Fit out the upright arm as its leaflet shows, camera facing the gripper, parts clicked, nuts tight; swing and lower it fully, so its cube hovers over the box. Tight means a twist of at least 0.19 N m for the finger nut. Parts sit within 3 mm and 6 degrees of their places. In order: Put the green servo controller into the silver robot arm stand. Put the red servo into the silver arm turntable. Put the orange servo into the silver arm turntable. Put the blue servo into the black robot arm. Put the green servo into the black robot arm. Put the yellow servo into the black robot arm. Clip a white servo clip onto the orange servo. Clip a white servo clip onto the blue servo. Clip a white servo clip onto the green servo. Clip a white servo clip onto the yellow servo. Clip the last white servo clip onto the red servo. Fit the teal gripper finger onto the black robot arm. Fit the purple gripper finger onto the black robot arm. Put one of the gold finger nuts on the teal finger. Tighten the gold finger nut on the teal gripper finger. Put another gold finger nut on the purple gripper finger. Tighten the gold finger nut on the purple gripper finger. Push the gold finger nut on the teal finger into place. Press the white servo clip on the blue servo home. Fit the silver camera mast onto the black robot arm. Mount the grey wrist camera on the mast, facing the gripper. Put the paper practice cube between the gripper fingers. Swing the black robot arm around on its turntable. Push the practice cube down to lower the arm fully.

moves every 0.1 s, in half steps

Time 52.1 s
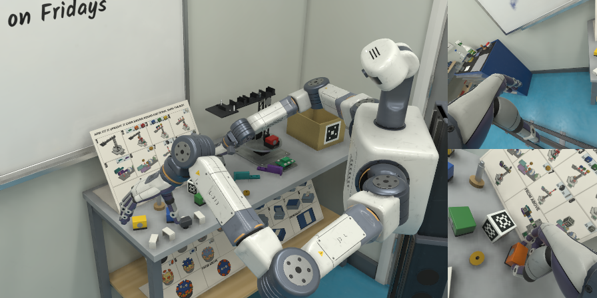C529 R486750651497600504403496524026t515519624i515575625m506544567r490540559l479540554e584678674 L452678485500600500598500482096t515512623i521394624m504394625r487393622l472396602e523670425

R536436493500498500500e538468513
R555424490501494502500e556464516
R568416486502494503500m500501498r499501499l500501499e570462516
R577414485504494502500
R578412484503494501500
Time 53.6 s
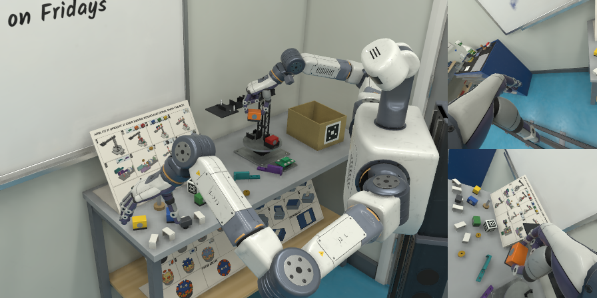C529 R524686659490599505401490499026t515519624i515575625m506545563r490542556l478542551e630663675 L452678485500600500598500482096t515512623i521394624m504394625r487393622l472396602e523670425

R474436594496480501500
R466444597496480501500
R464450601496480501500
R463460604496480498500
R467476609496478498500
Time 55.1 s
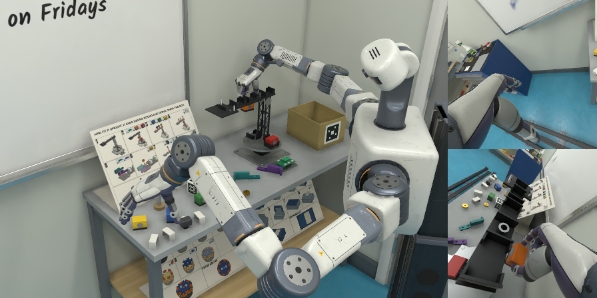C529 R522707715499600491417494445026t515519624i515575625m506545563r490542556l478542551e596667678 L452678485500600500598500482096t515512623i521394624m504394625r487393622l472396602e523670425

R535606517499482496500
R529596514499484496500
R522580512499490496500e468522492
R513554506501494497500e476512497
R507524503
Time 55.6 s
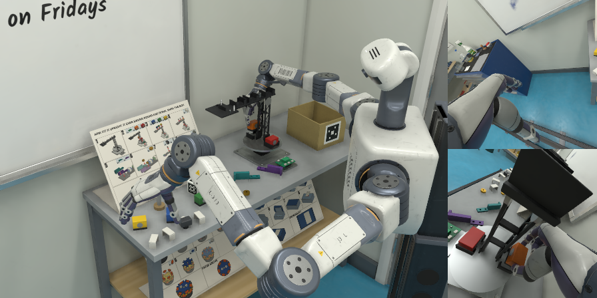C529 R529729718503599490423496436026t515519624i515575625m506545563r490542556l478542551e590673676 L452678485500600500598500482096t515512623i521394624m504394625r487393622l472396602e523669425

hold
hold
R500500500
hold
R500504500
R500508500497498499500
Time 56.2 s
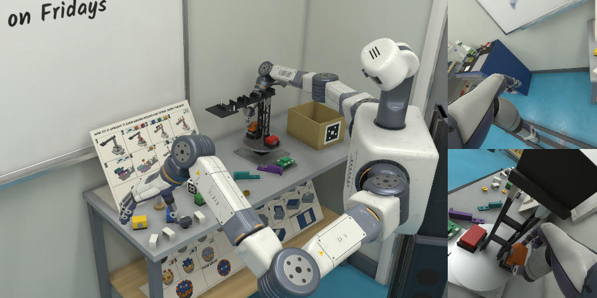C529 R529730718504599490423497436026t515519624i515575625m506545563r490542556l478542551e589673676 L452678485500600500598500482096t515512623i521394624m504394625r487393622l472396602e523669425

R499512498
R497512499
R498508501
R499504503
R498504501
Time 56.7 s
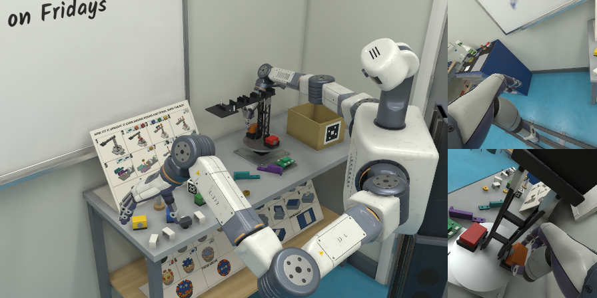C529 R529732718504599489424496435026t515519624i515575625m506545563r490542556l478542551e586675675 L452678485500600500598500482096t515512623i521394624m504394625r487393622l472396602e523669425

R498504501503500501500
R500508500505500504500
R505508497510500508500
R507510496511500509500
R506510494511500509500
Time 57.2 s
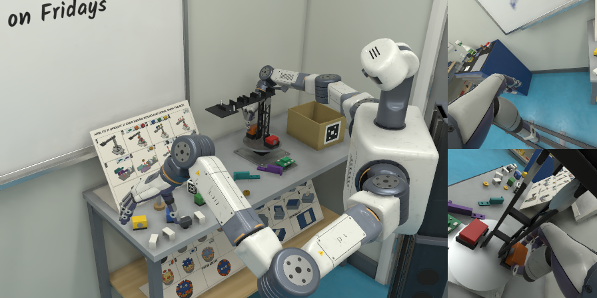C529 R529734718500600495424497435026t515519624i515575625m506545563r490542556l478542551e594674677 L452678485500600500598500482096t515512623i521394624m504394625r487393622l472396602e523669425

R504510495507500507500
R502510496506500506500
R502510499
R502508499
R500508500
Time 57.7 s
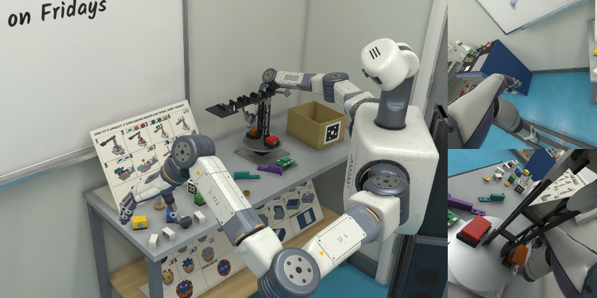C529 R529736717496600499424497435026t515519624i515575625m506545563r490542556l478542551e600674678 L452678485500600500598500482096t515512623i521394624m504394625r487393622l472396602e523669425

hold
hold
R500502500
hold
hold
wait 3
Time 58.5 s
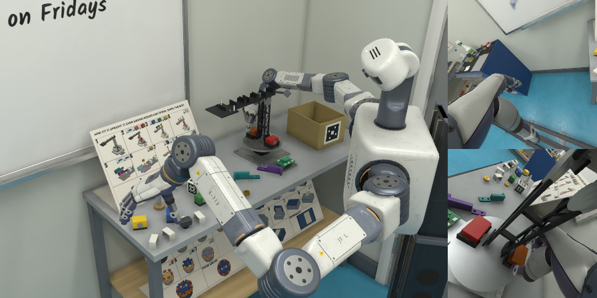C529 R530736717496600499424497435027t515518624i515576625m506545563r490542556l478542551e600674678 L452678485500600500598500482096t515512623i521394624m504394625r487393622l472396602e523669425

Rt501506499i501494499
Rt500501500i500499500
Rt500498500i500502500
Rt500496500i500504500
Rt500494500i500505500m500499502r500499502l500499501
Ri500505500m500499506r500499504l500498504
Rt500497500i500502500m500498507l500499503
R500498500m500499507r500499506l501499505
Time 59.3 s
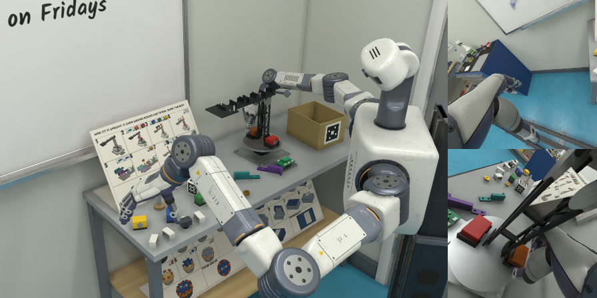C529 R530737717496600499424497435035t515512624i515581625m506543569r490541560l478540554e600674677 L452678485500600500598500482096t515512623i521394624m504394625r487393622l472396602e523669425

Rm500500505r500499505
Rm500501504l500500503
R498490501r500500502l500500502
R494466502r500500502l500500502
R482440502501502502500
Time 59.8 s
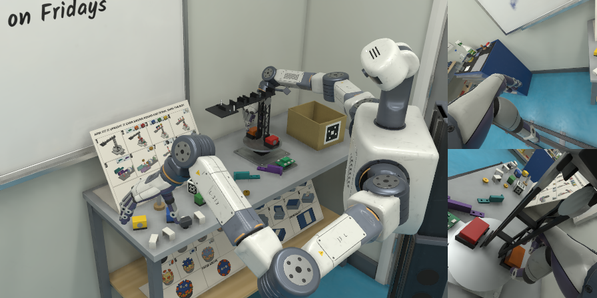C529 R529732717496600499424497435036t515512624i515581625m506544574r490540565l478540559e600673678 L452678485500600500598500482096t515512623i521394624m504394625r487393622l472396602e523669425

R462422504502504503500
R446412505503506505500
R432408502504506507500l501499501
R425410495503508505500
R416418479504510502500
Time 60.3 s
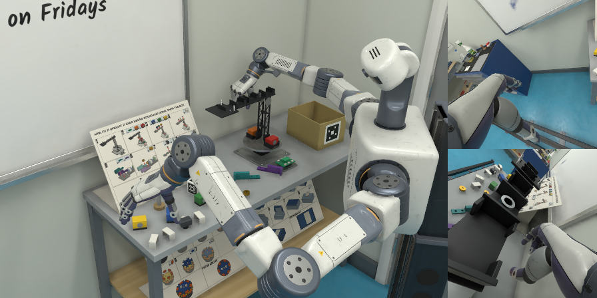C529 R513711717492600502421495439036t515512624i515581625m506544574r490540566l479539560e592669677 L452678485500600500598500482096t515512623i521394624m504394625r487393622l472396602e523669425

R414428464503514501500
R411436449503516501500
R412444440502518499500e472480494
R411450434502518499500e467480491
R410456430500520500500e463480488
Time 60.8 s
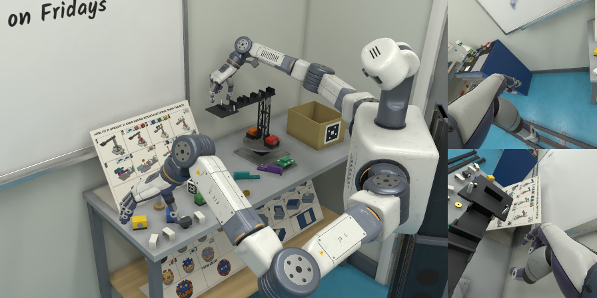C529 R491696704493600505413496451036t515512624i515581625m506544574r490540566l479539560e582664675 L452678485500600500598500482096t515512623i521394624m504394625r487393622l472396602e523669425

R412464426499520498500
R415468422501520497500
R415474415501520497500
R420482412498520497500
R425494406498518497500
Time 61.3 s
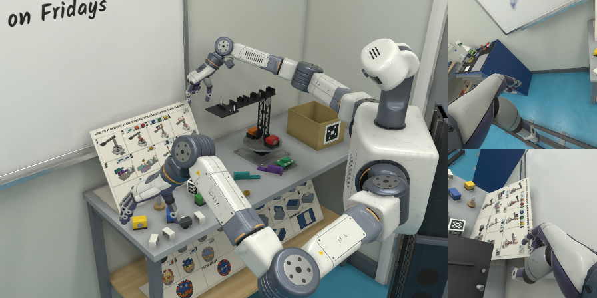C529 R471690683497600504406499467036t515512624i515581625m506544574r490540566l479539560e571661670 L452678485500600500598500482096t515512623i521394624m504394625r487393622l472396602e523669425

R433506403499516498500e461496481
R442518399499516498500e467496483
R450528396499514498500e470500484
R459538395499512498500
R465548393497510499500
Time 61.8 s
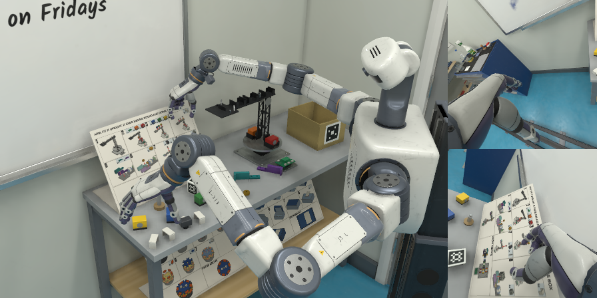C529 R458696658500600504402501479036t515512624i515581625m506544574r490540566l479539560e562661666 L452678485500600500598500482096t515512623i521394624m504394625r487393622l472396602e523669425

R472558396497510499500
R479562399498508501500
R486566399498508501500e479516487
R491568403498506501500
R494572403497506499500
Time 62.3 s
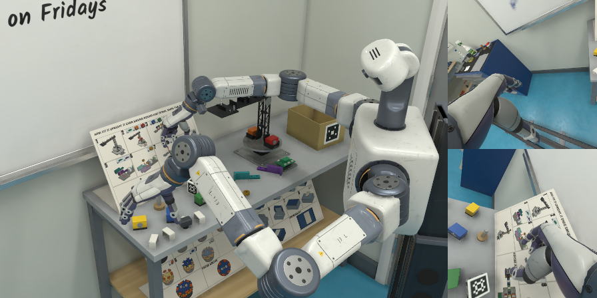C529 R453712633500600503401500485036t515512624i515581625m506544574r490540566l479539560e556666662 L452678485500600500598500482096t515512623i521394624m504394625r487393622l472396602e523670425

R496574407
R497576406497504499500
R497576406498504501500
R496574404498506501500e465524466
R496574404
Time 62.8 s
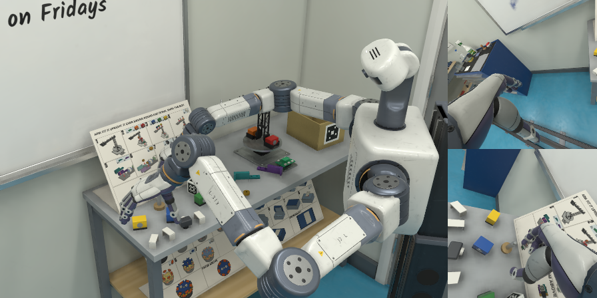C529 R452730609500600501401500489036t515512624i515581625m506544574r490540566l479539560e548673655 L452678485500600500598500482096t515512623i521394624m504394625r487393622l472396602e523670425

R497574406497504499500
R498572417497504499500
R498564439
R499546462501502502500
R501524483
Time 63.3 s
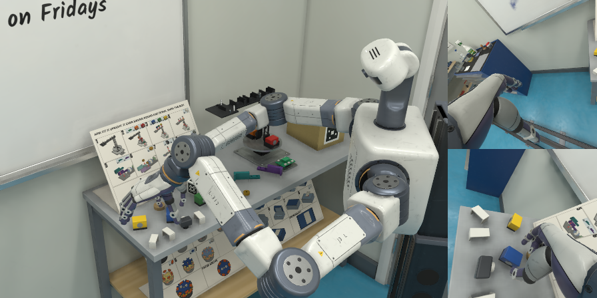C529 R452745593500600500400500492036t515512624i515581625m506544574r490540566l479539560e541681646 L452678485500600500598500482096t515512623i521394624m504394625r487393622l472396602e523670425

hold
hold
R498512501499502498500t500505500i500495500
R498524501
R500532500t500505500i500495500
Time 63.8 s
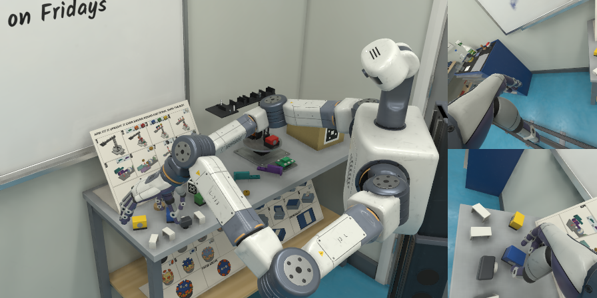C529 R452748593500600500400500493030t515516624i515577625m506544574r490540566l479539560e541683645 L452678485500600500598500482096t515512623i521394624m504394625r487393622l472396602e523670425

R500530500t500504500i500496500
R500520500t500501500i501499500
Rt500505500i501494500m500500499r500500499l500500499
Rt500501500i500499500m500500501r500501500
Rt500505499i500495499m500500499r500500499
Rt499500500i499502500m500500501r500500501l500500501
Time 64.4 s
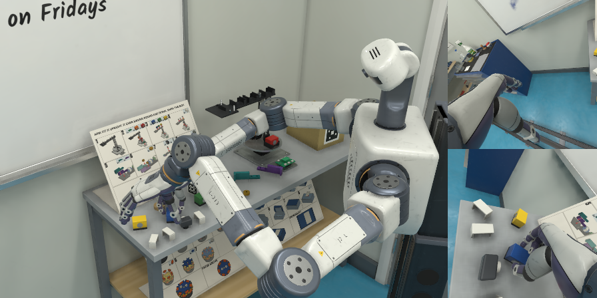C529 R452752593500600500400500493021t515522624i515571625m506544574r490540565l479539559e541685644 L452678485500600500598500482096t515512623i521394624m504394625r487393622l472396602e523670425

Rt500504500i500497500
hold
Rt500504500i500496500
Rt500504500i500496500
hold
Rt500501500i500499500
Rt500505499i501495499m500500498r500500498l500500498
R500500500500502500500t500509498i501491498m500500497r500500497l501500497
Rt500510497i501489497
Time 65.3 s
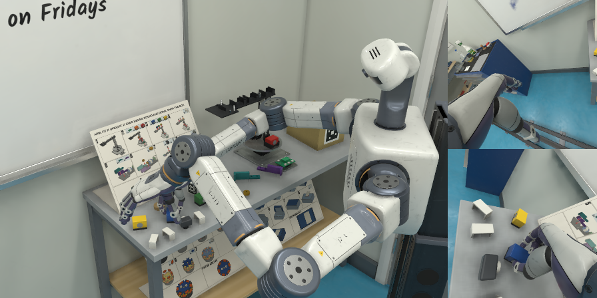C529 R452752593500600500400500493016t515525624i516569625m507544573r490540565l479539558e541685644 L452678485500600500598500482096t515512623i521394624m504394625r487393622l472396602e523670425

Rt501511497i501489497m500500497r500500497l501501497
Rm500500497r500500497
Rt501511498i501490498m500500497l501500497
R501490502m500500497r500500497l500500498
R504474507
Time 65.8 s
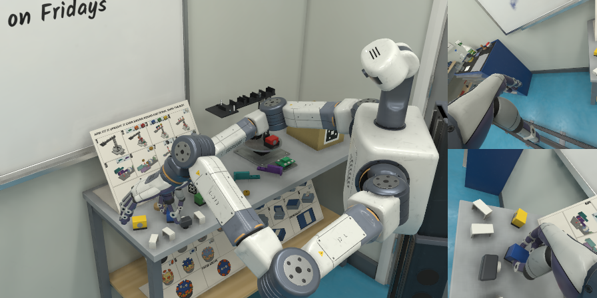C529 R452751593500600500400500493015t515526624i515568625m507544568r490540561l479539555e541685644 L452678485500600500598500482096t515512623i521394624m504394625r487393622l472396602e523670425

R513454520501504502500m500500497r500501497l500500498e512470526
R524436537501506502500
R537422555501510502500m500500497r500501498l500501498
R543414565501512502500
R545412568501516502500m500501498r499501498
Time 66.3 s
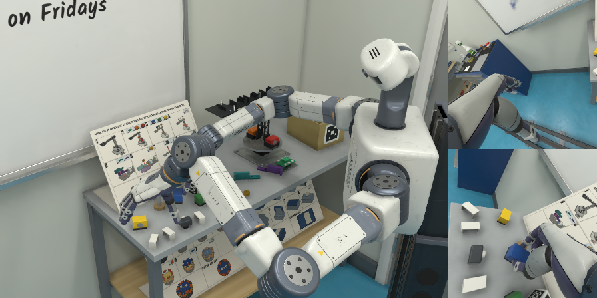C529 R458736603499600501400499500015t515526624i515568625m507544564r491541557l479540552e548677654 L452678485500600500598500482096t515512623i521394624m504394625r487393622l472396602e523669425

R545410568501518502500
R545410568501520502500m500501499r499501499l500501499e556454549
R546410570501522502500e555456543
R548412569501524502500e553460537
R548414569501526502500e554466534
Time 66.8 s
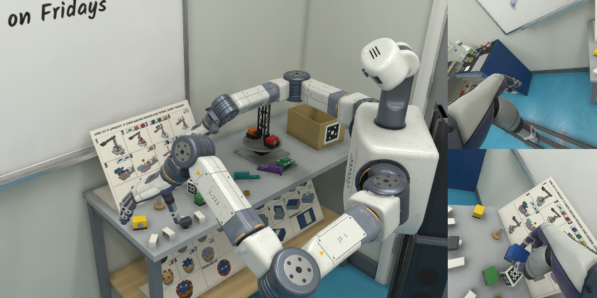C529 R470714620496600502402496517016t515526624i515568625m507545563r490542556l478541551e562667666 L452678485500600500598500482096t515512623i521394624m504394625r487393622l472396602e523669425

R546412570501526502500e552464528
R545412568501526502500
R546410570501528502500
R548412572501528502500
R550418575501528502500
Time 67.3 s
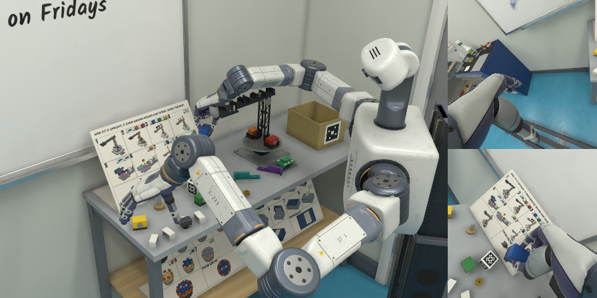C529 R482692637495600504408494539016t515526624i515568625m507545563r490542556l478541551e575659672 L452678485500600500598500482096t515512623i521394624m504394625r487393622l472396602e523669425

R552422578501528502500
R554432582501528502500r500501499
R556440588502530503500
R558454591502528503500
R561470596502528503500
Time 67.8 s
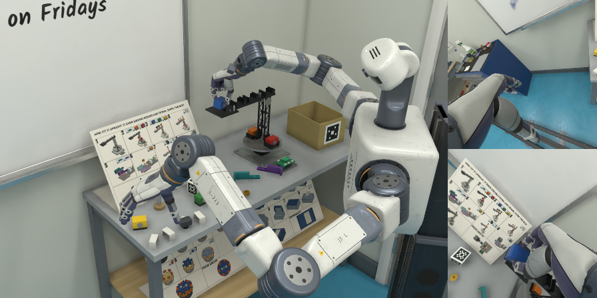C529 R495676658493600506421491560016t515526624i515568625m507545563r490543556l478541551e589657676 L452678485500600500598500482096t515512623i521394624m504394625r487393622l472396602e523669425

R562486601502526503500
R562500601502526503500
R554512589501522502500
R543522568503516501500
R525522541503510501500
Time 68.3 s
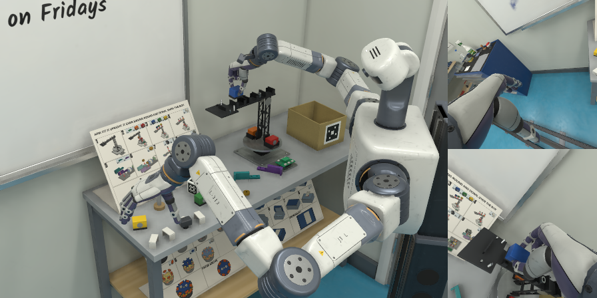C529 R509676681492599509435488575016t515526624i515568625m507545563r490543556l478541551e605660678 L452678485500600500598500482096t515512623i521394624m504394625r487393622l472396602e523669425

R509514518
hold
hold
hold
hold
R501502497499500498500
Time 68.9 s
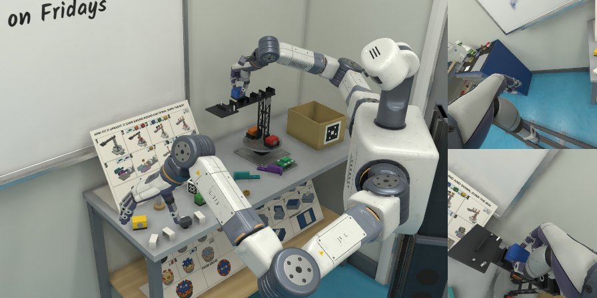C529 R511678683492599509436488576016t515526624i515568625m507545563r490543556l478541551e607661678 L452678485500600500598500482096t515512623i521394624m504394625r487393622l472396602e523669425

R499506496
R499512496
R501512497
R502510499498500501500
hold
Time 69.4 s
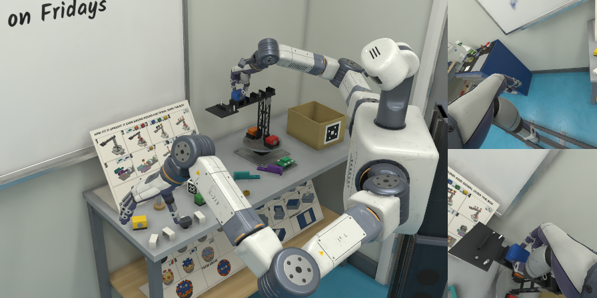C529 R511680682492599508436489576016t515526624i515568625m507545563r490543556l478541551e607661678 L452678485500600500598500482096t515512623i521394624m504394625r487393622l472396602e523669425

R502504499
R501504497
R500506500495500496500
R497508502492500491500
R496510505489500491500
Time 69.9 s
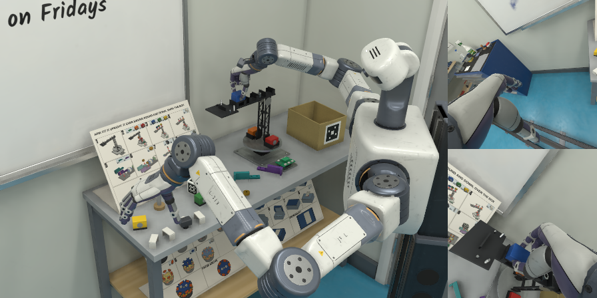C529 R510682683496600505436494576015t515527624i515569625m507545563r490543556l478541551e607661678 L452678485500600500598500482096t515512623i521394624m504394625r487393622l472396602e523669425

R496510505490498492500
R498510504491500494500t500510498i502488497
R497510502494500494500
R498510501
R498510501
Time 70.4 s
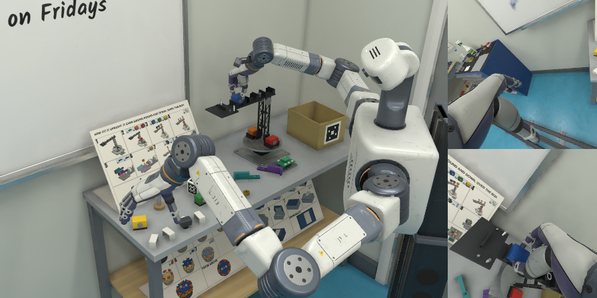C529 R510684683500600499435501576016t515526624i515568625m507545563r490543556l478541551e604661678 L452678485500600500598500482096t515512623i521394624m504394625r487393622l472396602e523669425

hold
hold
R500500500
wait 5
Rt501507498i501492498
Rt500502500i500498500
Rt500499500i500501500
Rt500497500i500503500
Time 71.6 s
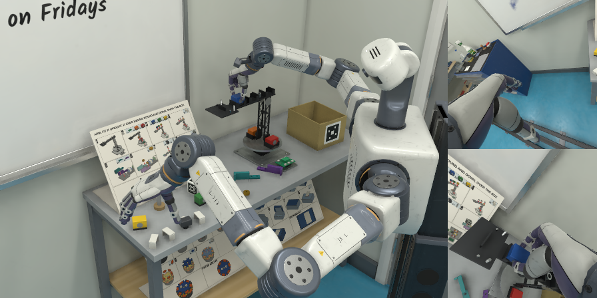C529 R510684683500600499435501576018t515525624i515570625m507545563r490543556l478541551e605661678 L452678485500600500598500482096t515512623i521394624m504394625r487393622l472396602e523669425

Rt500494500i500505500m500500501r500500501
Rt500492500i500507500m500499505r500497503l501498503
Rt500495500i500505500m500500506r500498506l501498505
Ri500502500m500500506r500499504l500499504
Rm500500506r500500506l500499502
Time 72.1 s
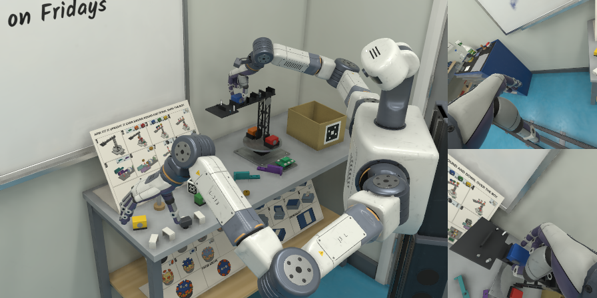C529 R510684683500600499435501576027t515518624i515576625m507545569r490541561l478540555e605661678 L452678485500600500598500482096t515512623i521394624m504394625r487393622l472396602e523669425

Rl500500502
R499496498m500499504r500500504
R493482490r500500502
R485470477501500502500r500500502l501500502
R468476452504500502500
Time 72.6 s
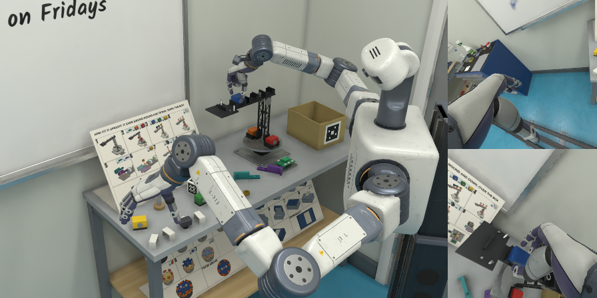C529 R508681680499600500435500576027t515518624i515576625m507543574r490540566l479539558e602661678 L452678485500600500598500482096t515512623i521394624m504394625r487393622l472396602e523669425

R455492429507500503500
R445508414508500504500l500500502
R442518409506500506500l500500501
R444528408506500506500
R449538409506498506500e430498482
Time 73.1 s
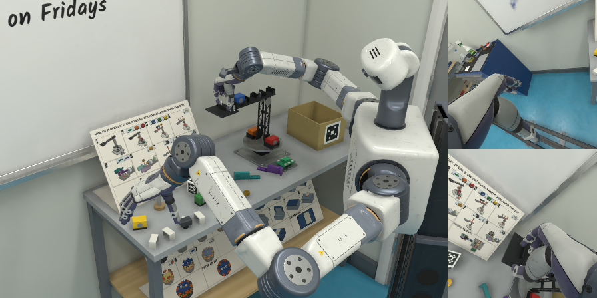C529 R494684659495600506436493576027t515518624i515576625m507543574r490540566l479539559e586660676 L452678485500600500598500482096t515512623i521394624m504394625r487393622l472396602e523669425

R454554413505498504500
R461566420505500504500
R468580430505500504500
R472586437
R477592441502498503500
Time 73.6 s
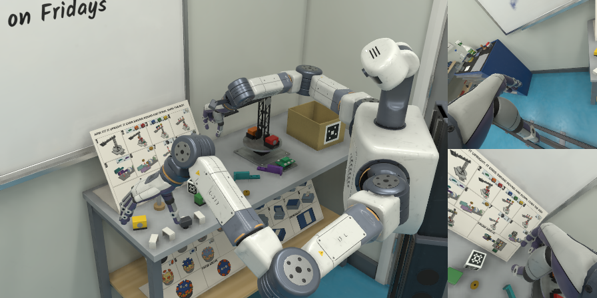C529 R486702641493599510435488575027t515518624i515576625m507543574r490540566l479539559e571664671 L452678485500600500598500482096t515512623i521394624m504394625r487393622l472396602e523669425

R480594441e456530477
R481594446502500503500
R479596447502500503500
R481598446
R481596446502498503500
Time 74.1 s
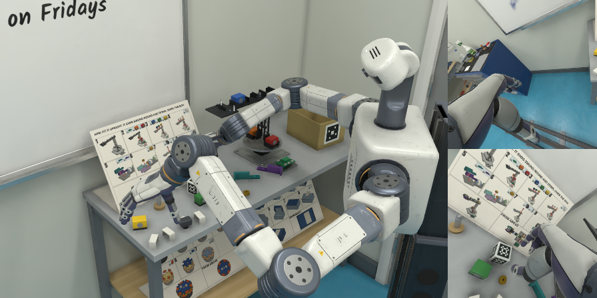C529 R480726627490599511435485575027t515518624i515576625m507543574r490540566l479539559e560674664 L452678485500600500598500482096t515512623i521394624m504394625r487393622l472396602e523669425

R481594446e457544461
R481590450502500503500e459542460
R486576461e472538468
R493562476e482530476
R495534489e492516488
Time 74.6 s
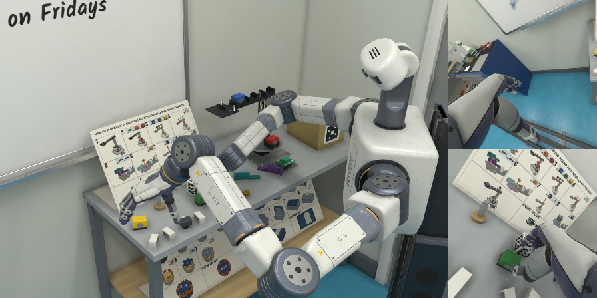C529 R477745618489599513435483574027t515518624i515576625m507543574r490540566l479539559e552684656 L452678485500600500598500482096t515512623i521394624m504394625r487393622l472396602e523669425

hold
R500500500
hold
Rt500501500i500499500
R501514502500498500500t501504500i501497500r500500499
R503536501t501508499i501492499m500500498r500500497l500500498
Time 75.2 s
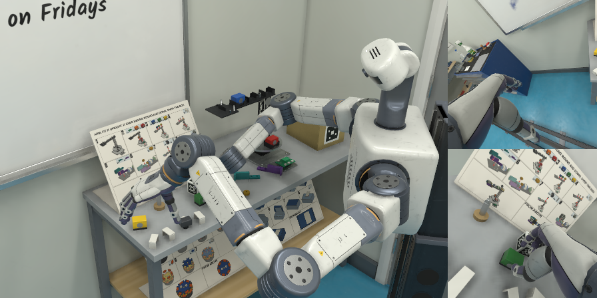C529 R477747618489599513435483574024t515520624i515574625m507543574r490540566l479539559e552685655 L452678485500600500598500482096t515512623i521394624m504394625r487393622l472396602e523669425

R503540501503498501500t500503500i500497500m499500500r500500499l501500500
R502524499t500499500i500501500r500500501l500500501
Ri499504501m500500501
Rr500500501
hold
Rt500505500i500494500
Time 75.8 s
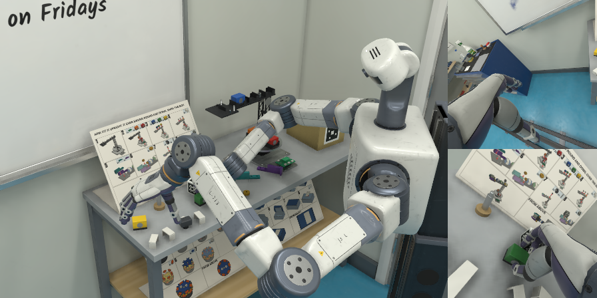C529 R477752618488598514434482573024t515520624i515574626m506543574r490540566l478539560e552688654 L452678485500600500598500482096t515512623i521394624m504394625r487393622l472396602e523669425

hold
Ri500493499
Rt500504500i500493499
Rt500502500i500496499
Rt500507499i501492499m500500498r500500498l501500498
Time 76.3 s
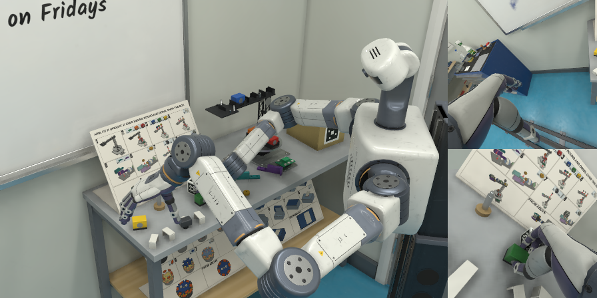C529 R477752618488598514434482573017t515524625i515568625m507543574r490540566l478539560e552688654 L452678485500600500598500482096t515512623i521394624m504394625r487393622l472396602e523669425

Rt501511497i502489497m500500497r500500497
Rt501512497m500500497l501500497
Rt501513497i502488497m500500497r500500497l501500497
Rm500500497r500500497
Rm500500497r500500497l501500498
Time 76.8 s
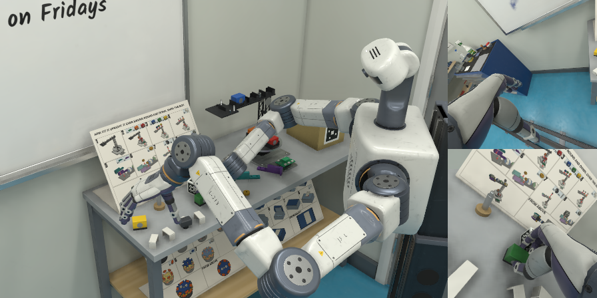C529 R477752618488598514434482573016t515525624i516567625m507543570r490540562l479539556e552688654 L452678485500600500598500482096t515512623i521394624m504394625r487393622l472396602e523669425

Ri501488497m500500497r500500497l500500498
R500496500
R500480500m500500497r500501497l500500498
R500460500
R503432505m500500497r500501498l500501498e503462515
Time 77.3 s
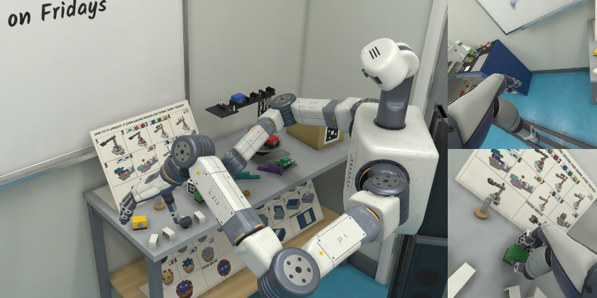C529 R477747618488598514434482573016t515525624i515567625m507544565r490541558l479539553e552686655 L452678485500600500598500482096t515512623i521394624m504394625r487393622l472396602e523669425

R511412509
R524400518499500498500m500501498r500501498
R537398526
R546398537r499501499l500501499
R554404541e557452546
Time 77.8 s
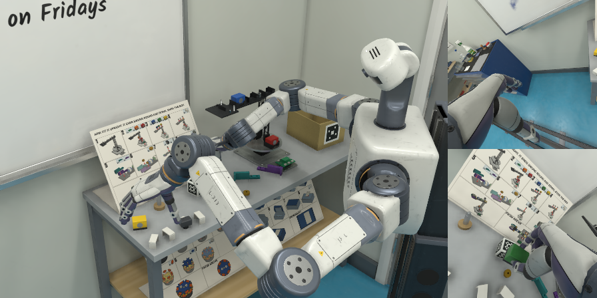C529 R485722624488598513434483573016t515525624i515567625m507544563r490542556l478541551e558675663 L452678485500600500598500482096t515512623i521394624m504394625r487393622l472396602e523669425

R558410548497500499500e566450545
R560416554m500501500r500502499
R560420561
R559424567499500498500
R555426572498500497500
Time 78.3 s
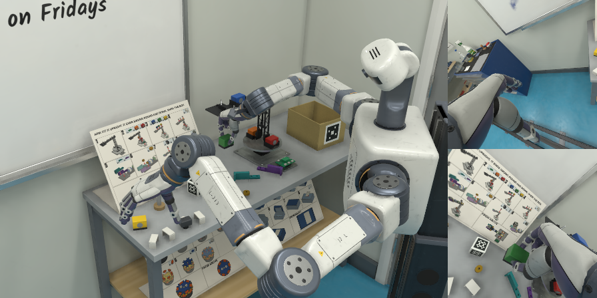C529 R500702638489599511434484574017t515525624i515567625m507545563r490543555l478541551e578666673 L452678485500600500598500482096t515512623i521394624m504394625r487393622l472396602e523670425

R553426576
R552430578498500497500
R551434581
R549434585498500497500
R548436586
